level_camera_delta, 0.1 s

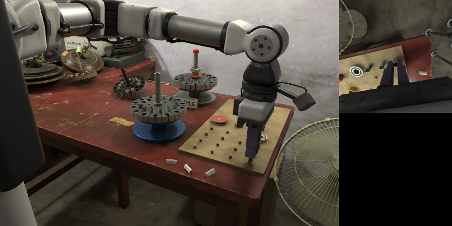R 171 312 503, -1 100 0, -50 0 -87, 10. Base. Camera 354, 0 41 91, 100 1 0

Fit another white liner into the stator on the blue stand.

R498484501500500500498
